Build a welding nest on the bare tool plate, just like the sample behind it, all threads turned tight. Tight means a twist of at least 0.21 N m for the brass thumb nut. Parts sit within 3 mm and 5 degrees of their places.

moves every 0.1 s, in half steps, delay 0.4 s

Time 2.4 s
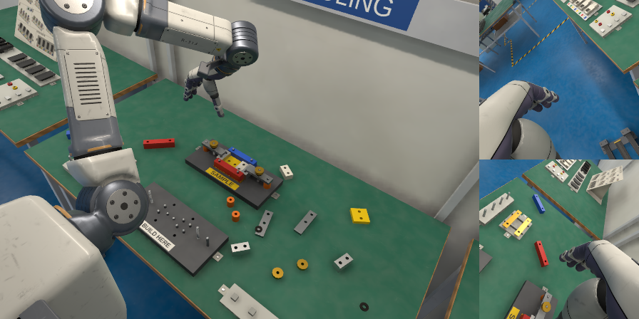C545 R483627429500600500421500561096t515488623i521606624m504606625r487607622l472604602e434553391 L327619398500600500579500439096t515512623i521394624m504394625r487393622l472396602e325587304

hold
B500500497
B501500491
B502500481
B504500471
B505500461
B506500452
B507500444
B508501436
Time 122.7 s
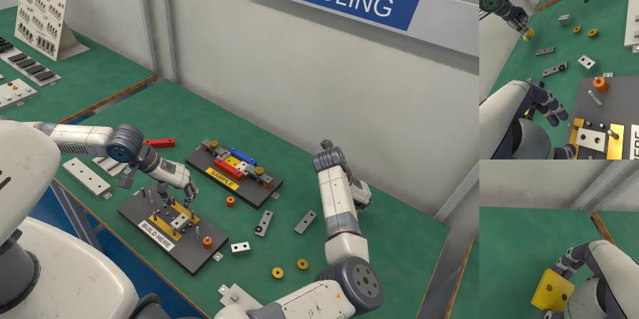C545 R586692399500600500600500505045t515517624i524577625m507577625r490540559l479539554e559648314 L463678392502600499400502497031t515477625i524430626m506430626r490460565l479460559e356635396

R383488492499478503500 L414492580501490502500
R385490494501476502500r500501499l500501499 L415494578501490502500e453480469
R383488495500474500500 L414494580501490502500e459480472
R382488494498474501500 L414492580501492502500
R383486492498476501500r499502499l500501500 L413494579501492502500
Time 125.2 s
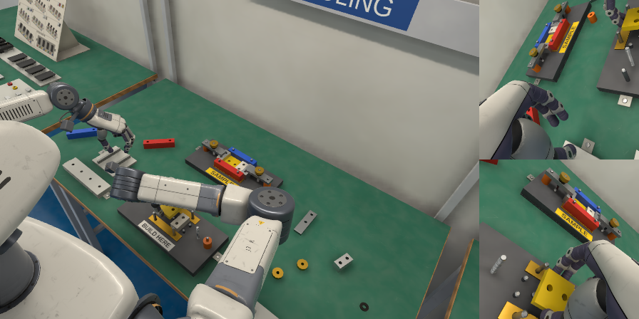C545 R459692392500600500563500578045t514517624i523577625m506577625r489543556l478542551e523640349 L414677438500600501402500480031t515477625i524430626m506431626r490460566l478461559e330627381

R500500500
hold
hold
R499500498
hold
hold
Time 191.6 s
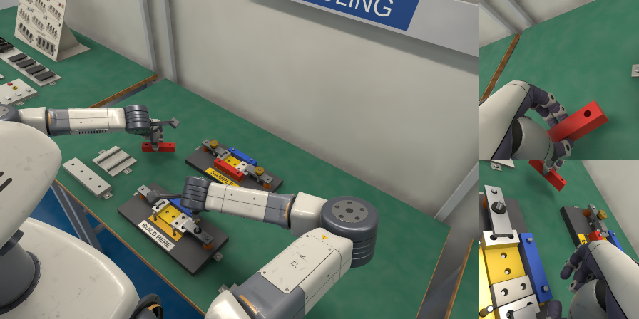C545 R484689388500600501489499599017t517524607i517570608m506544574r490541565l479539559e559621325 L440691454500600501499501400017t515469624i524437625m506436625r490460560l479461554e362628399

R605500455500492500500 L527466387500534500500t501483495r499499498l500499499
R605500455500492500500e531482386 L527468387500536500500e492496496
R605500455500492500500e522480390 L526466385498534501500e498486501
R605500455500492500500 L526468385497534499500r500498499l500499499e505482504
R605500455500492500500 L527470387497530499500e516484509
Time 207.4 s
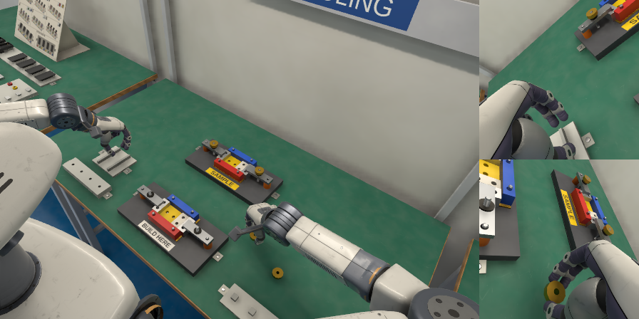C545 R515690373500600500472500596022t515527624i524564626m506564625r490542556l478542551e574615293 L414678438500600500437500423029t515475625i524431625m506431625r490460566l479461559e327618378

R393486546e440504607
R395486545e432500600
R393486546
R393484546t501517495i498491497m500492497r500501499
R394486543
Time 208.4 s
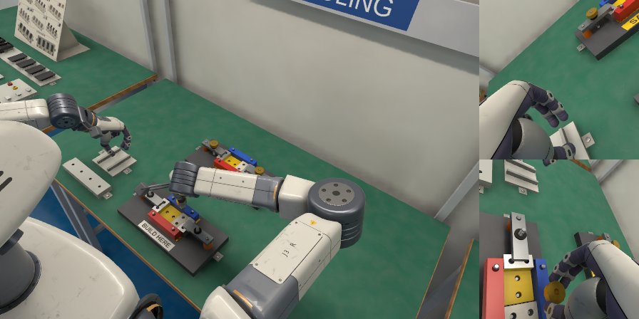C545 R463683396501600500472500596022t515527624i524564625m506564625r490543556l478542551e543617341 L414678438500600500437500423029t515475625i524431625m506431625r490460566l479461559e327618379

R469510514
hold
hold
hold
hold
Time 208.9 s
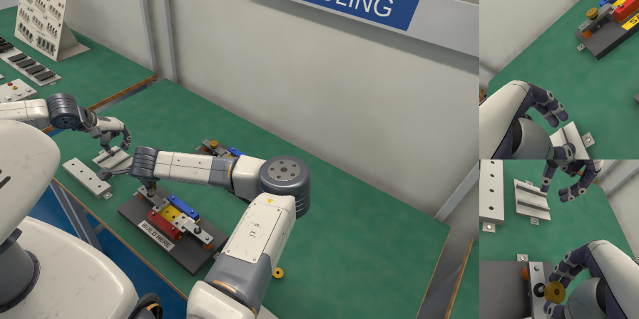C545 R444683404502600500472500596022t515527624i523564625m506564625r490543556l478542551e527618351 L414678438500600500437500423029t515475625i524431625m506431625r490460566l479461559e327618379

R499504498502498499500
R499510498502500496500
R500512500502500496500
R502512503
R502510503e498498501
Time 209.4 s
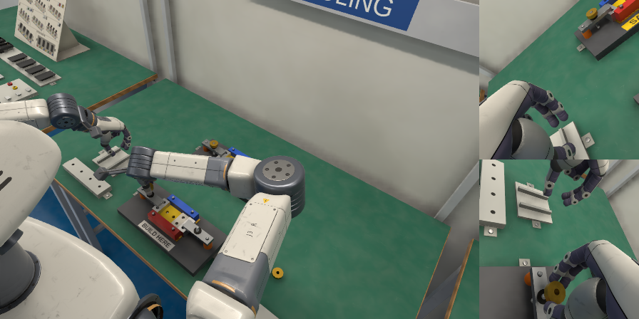C545 R443683405501600501472500596022t515527624i523564625m506564625r490543556l478542551e526619352 L414678438500600500437500423029t515475625i524431625m506431625r490460566l479461559e327618378

R503508501
R500504500
hold
hold
hold
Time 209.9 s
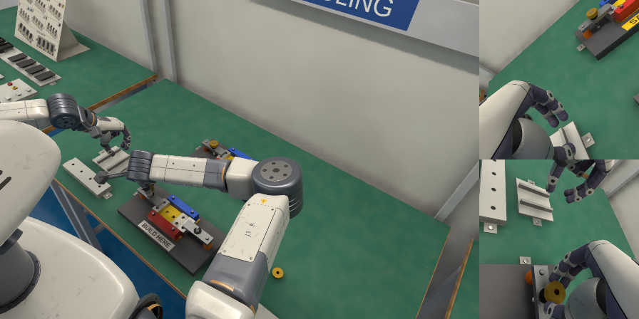C545 R443686405503600502472499596022t515527624i523564625m506564625r490543556l478542551e525620352 L414678438500600500437500423029t515475625i524431625m506431625r490460566l479461559e327618378

R499504498t503517495
R499508498
R499510498
R500506500
hold
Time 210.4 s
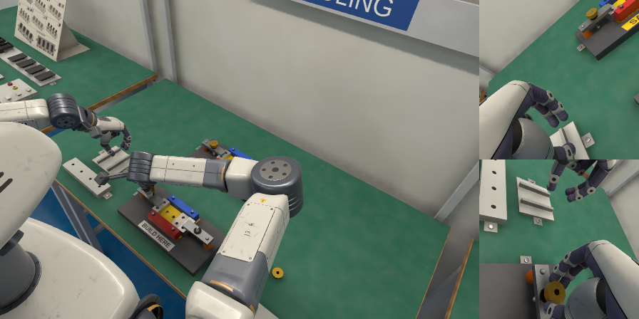C545 R443686405503600502472499596022t515527624i523564625m506564625r490543556l478542551e525619352 L414678438500600500437500423029t515475625i524431625m506431625r490460566l479461559e327618378

hold
Rt501509498i499495499m500496499
Rt500499500i500499500m500499500
R500498500t500498500i500502500m500502500
R500496500t500496500i500504500m500504500
R500484500t500494500i500508500m500508500r500499502l500499501
R500468500t500495500r500498506l501497503
R500450500t500498500i500504500r500499504l500499504
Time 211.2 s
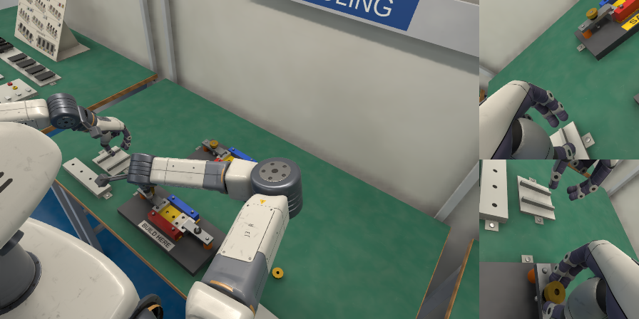C545 R443688405503600502472499596024t515526624i523565626m506565626r490543556l478542551e525620352 L414678438500600500437500423029t515475625i524431625m506431625r490460566l479461559e327618378

R500444500m500501500r500499503l500499503
R500456500r500499505l500501504
R500476500l501499505
Rr500500504
hold
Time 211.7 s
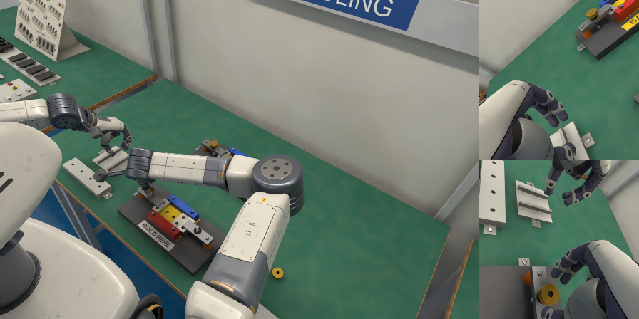C545 R443681405503600502472499596038t515520624i524573626m506573626r490541560l478540554e526616352 L414678438500600500437500423029t515475625i524431625m506431625r490460566l479461559e327618378

hold
B501503497
B504513489
B508528476
R498502504 B511542465
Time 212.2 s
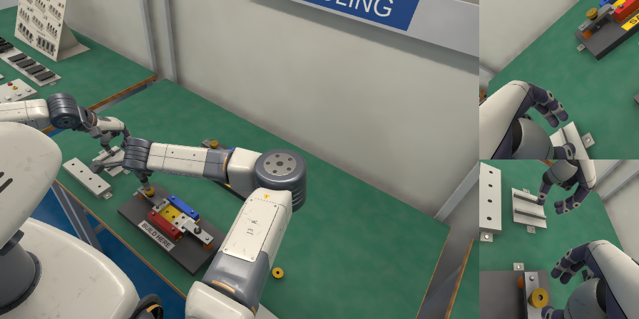C545 R443676405503600502472499596038t515521624i524573626m506573626r490540565l479539559e526614352 L414678438500600500437500423029t515475625i524431625m506431625r490460566l479461559e327618378

L495506506497500499500 B512553456
B513560451
B511561450
B508558452
B505550459
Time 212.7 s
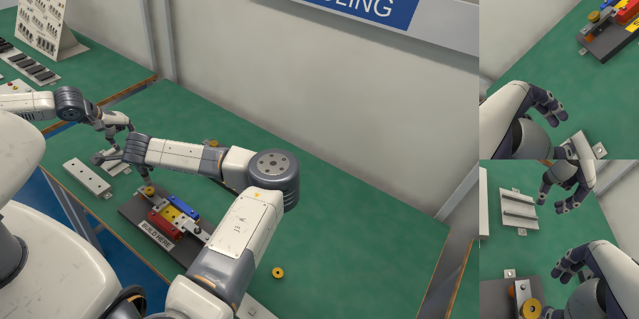C545 R442676411503600502479499598038t515520624i524573626m506573626r490540566l479539559e523614352 L416677446500600500431500427029t515475625i524431625m506431625r490460566l479461559e325618391

B503537469
B501523481
hold
hold
hold
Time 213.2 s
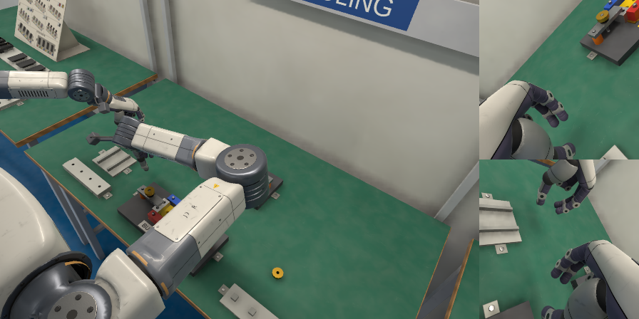C545 R439676425504600501495499600038t515521624i524573626m506573626r490540566l479539559e509614354 L418678464500600499420500440029t515475625i524431625m506431625r490460566l479461559e320618425

hold
hold
hold
hold
hold
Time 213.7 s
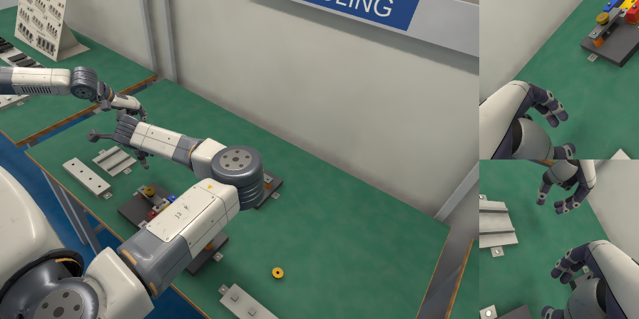C545 R439676426504600501497499600038t515521624i524573626m506573626r490540566l479539559e506614354 L420677465500600500419500441029t515475625i524431625m506431625r490460566l479461559e320618431

R519502485
R539508471
R560512454
R574514442e563502435
R586514434e572500417
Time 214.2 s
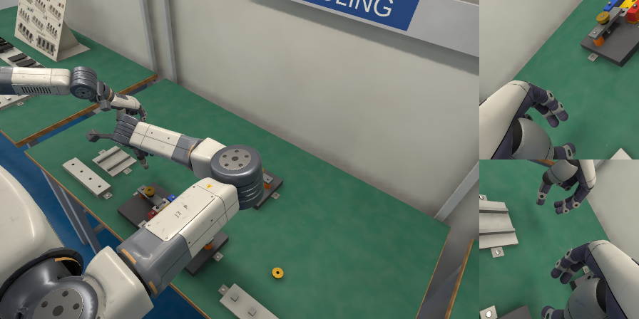C545 R440676425504600501497499600038t515521624i524573626m506573626r490540566l479539559e507614353 L419678465500600500419500441029t515475625i524431625m506431625r490460566l479461559e320618431

R591516431498500501500e569498409
R592518430e568506400
R591514431e559500394
R590520429498500501500e552504392
R590518429e546498386
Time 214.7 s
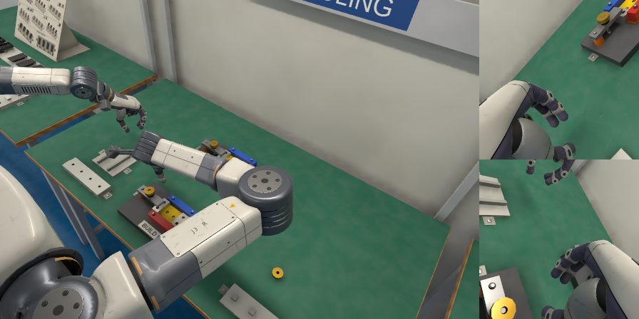C545 R458680411503600501497499600038t515521624i524573626m506573626r490540566l479539559e522615336 L419678465500600499419500441029t515475625i524431625m506431625r490460566l479461559e320619431

R591514431
R592516430498500501500
R591516431
R592516430e510496384
R590516429e503492387
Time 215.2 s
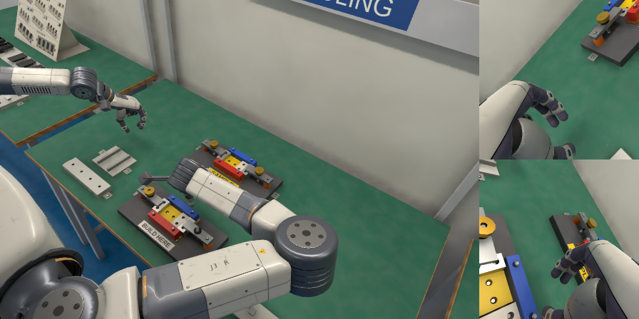C545 R480684394503600501497499600038t515521624i524573626m506573626r490540566l479539559e534615309 L419678466500600500419500441029t515475625i524431625m506431625r490460566l479461559e320618431

R591516431499500503500
R591516431
R594516431
R592516430
R591516431
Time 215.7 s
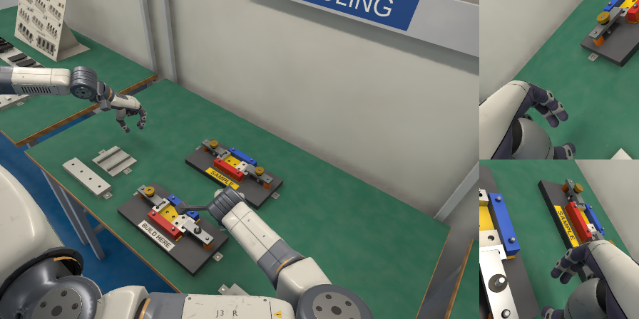C545 R500687378502600501497500600038t515521624i524573626m506573626r490540566l479539559e537615285 L419678465500600499419500441029t515475625i524431625m506431625r490460566l479461559e320618431

R591518431
R586522434
R569526445
R552528459498500501500
R529520478
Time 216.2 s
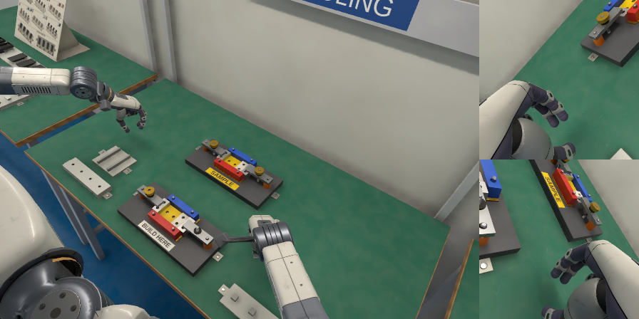C545 R525692359500600500497500600038t515521624i524573626m506573626r490540566l479539559e531617257 L419678465500600500419500441029t515475625i524431625m506431625r490460566l479461559e320618431

hold
hold
hold
hold
R501514502e505496507 L510500479500492500500t500504500i500496500m500496500
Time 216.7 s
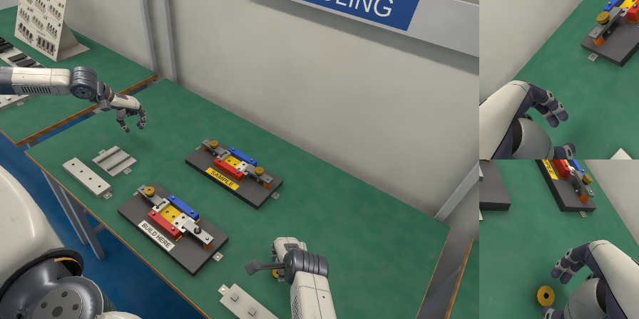C545 R536697350500600500498500600038t515521624i524573626m506573626r490540566l479539559e528618251 L419678465500600500419500441029t515475625i524431625m506431625r490460566l479461559e320618431

R501528502502500499500e508496512 L517500454500482500500
R501532502 L530500426500468500500
R500524500 L534500411500456500500
R500518500 L540498400500442500500
R500518500 L542498399500434500500
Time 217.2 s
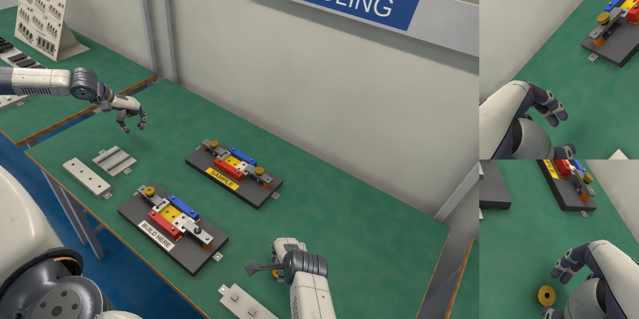C545 R536699351500600500497500600038t515521624i524573626m506573626r490540566l479539559e529618252 L421678461500600499422500437034t515478625i524428625m506428625r490460566l479461559e321618431

R500516500 L542498401500430500500e631512543
R500510500 L542500401501428502500e654510540
R502504499 L540500400501428502500e672512528
R502504499 L541500397499430503500e680498512
L543502396498434501500e676480496
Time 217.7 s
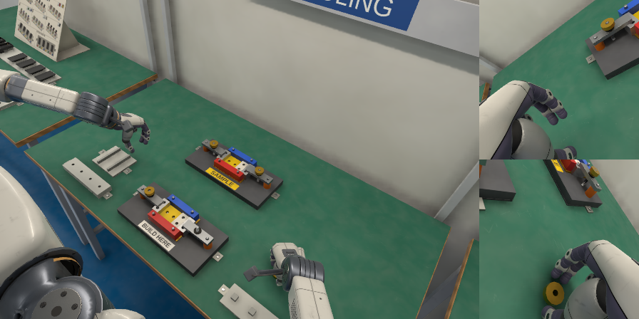C545 R536704351500600500497500600037t515520624i524573626m506573626r490540566l479539559e530618254 L430677438501600500459500409036t515479625i524427625m506427625r490460566l479461559e339621439

Rt500501500e501498502 L543502400499442503500e671464480
Rm500500499e500502500 L535512413499456503500e639462470
L525518437499470503500e601468470
L515514465498484501500e552476484
Re500500500
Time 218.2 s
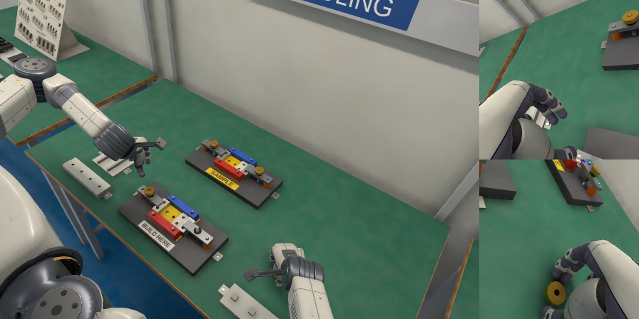C545 R536704351500600500497500600037t515520624i524573626m506573626r490540566l479539559e530618255 L439677416501600500510500401036t515479625i524427625m506427625r490460566l479461559e372621442

Rm500500501
Ri500499500
hold
L502500499
Rt500505500i500494500m500495500
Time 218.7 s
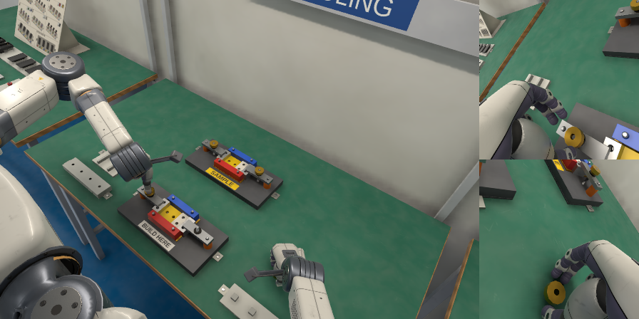C545 R536704351500600501498499600037t515521624i524573625m506573625r490540566l479539559e530617255 L443680405500600500528500404036t515479625i524427625m506427625r490460566l479461559e394614437

R499502498
R501500497498500501500i500494500m500494500
Rt500505500i500494500m500495500
Rt500505500i500494500m500495500
Rt500499500i500493500m500494500
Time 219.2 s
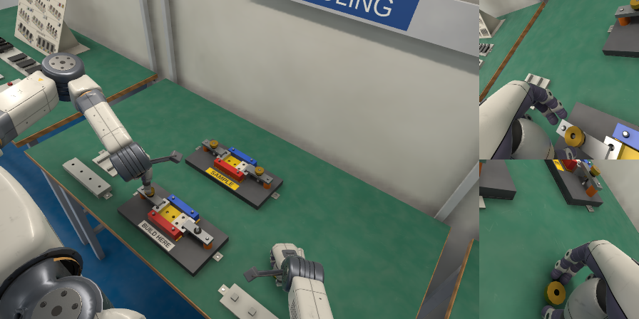C545 R536704351500600500498500600034t515521624i524570626m506571626r490540566l479539559e530618255 L443680405500600500528500404036t515479625i524427625m506427625r490460566l479461559e394615437

Rt500504499i500497499m500498499
Rt501511497i499495498m500496498r500500499l500500499
Rt502519495i499494497m500495497r500500497l500500497
Rt502520495i498492497m500493497l501500497
Ri498491497r500500497
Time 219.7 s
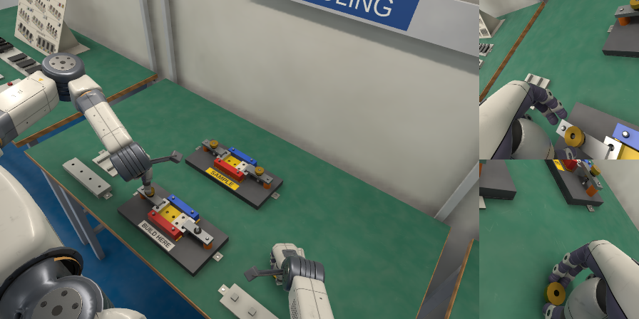C545 R536704351500600500498500600025t515523625i524563626m506564626r490540566l479539559e530618254 L443680405500600500528500404036t515479625i524427625m506427625r490460566l479461559e394615437

R500498500t501515496i499492498r500500497l501501498
R498492501t501512497i499493498m500494497l500500498
R495472503500494500500r500500497l500500498
R486452507500486500500m500494498r500500497l500500498
R461442517500468500500l500501498
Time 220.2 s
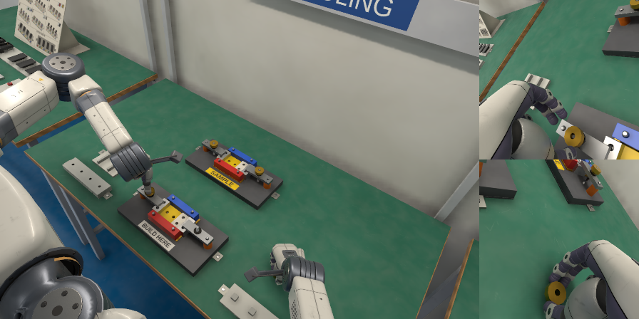C545 R536704350500600500498500600022t515527624i524564625m506565625r491540562l479539556e530618254 L443680405500600500528500404036t515479625i524427625m506427625r490460566l479461559e394615437

R436442527500450500500t501513497r499501498l500501498
R420452535500434500500t501515496i499492498m499492497
R418466536500430500500t502517496l500501499
R422476534498428501500i498491498m499491497r500501499l500501499e522492567
R423480533498428501500t502517495e522490575
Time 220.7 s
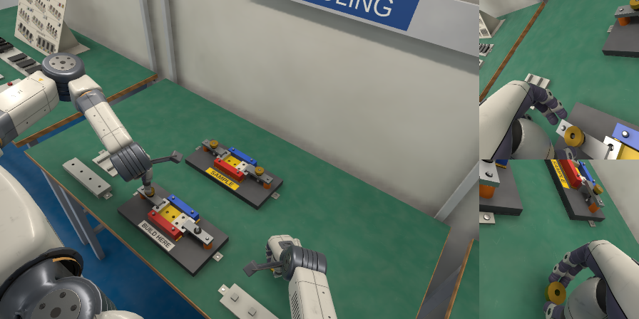C545 R531695352500600500483500599023t515526624i524564625m507565625r491540558l479540553e529617253 L443680405500600500528500404036t515479625i524427625m506427625r490460566l479461559e394615437

R425480532501428502500t501517495i498491497r500501499e519494581
R425482532501428502500e516496584
R422482534501428502500t500511497i499493498m501494498r500502499e513496593
R420482535500428500500e508494604
R414480537500430500500t500512497e500494614
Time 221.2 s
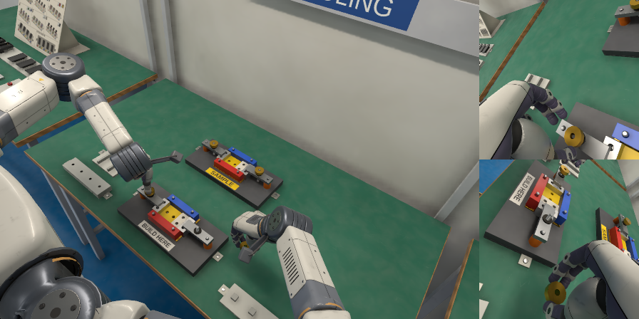C545 R512687361501600499431501572022t516527624i524564626m505564625r490541557l478541551e534615267 L443680405500600500528500404036t515479625i524427625m506427625r490460566l479461559e394615437

R412482538500436500500t501514496m500493497 Le502492499
R422492534500450500500t501513497i499494498m500494497
R436502527498464501500
R466508514498482501500i499493498
Ri499494498
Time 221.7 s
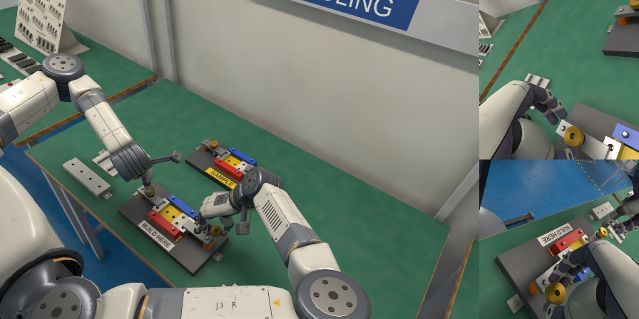C545 R489683370500600500401500514023t515526624i524564626m507565626r490543556l478541551e536614296 L443680405500600500528500404036t515479625i524427625m506427625r490460566l479461559e394615437

R500500500m499494498
hold
hold
R500502500
hold
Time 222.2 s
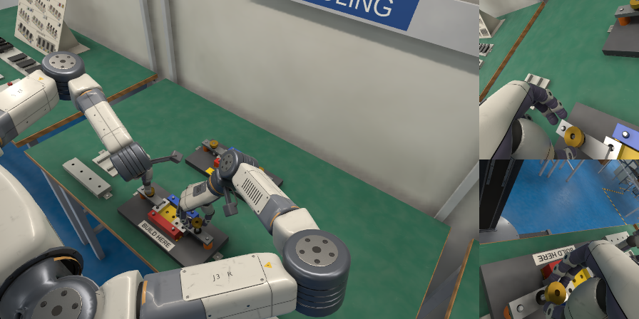C545 R481683374500600499400500497023t515526624i524563625m507565625r490543556l478541551e535614306 L443680405500600500528500404036t515479625i524427625m506427625r490460566l479461559e395614437

Re500498500 Le500500500
Re500494500 Le503496501
L500502500
Re499486503 Le504490499
R500504500e499484506 Le503490498
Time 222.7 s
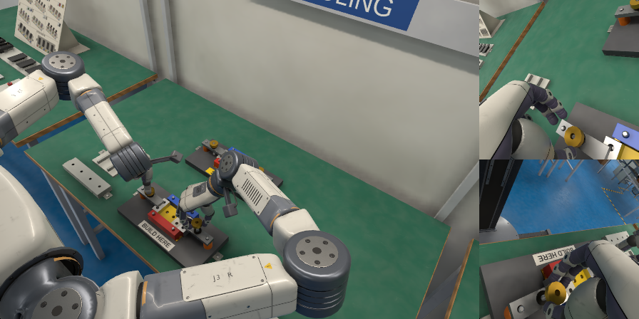C545 R481683374500600499400500498023t515526624i524564625m506565625r490543556l478541551e535614306 L443680405500600500528500404036t515479625i524427625m506427625r490460566l479461559e394614437

Re499478506 Le503482498
Re499482506 Le503486498
Re499480506 Le503484498
Re499480506 Le503484498
Re499480506 Le504482495
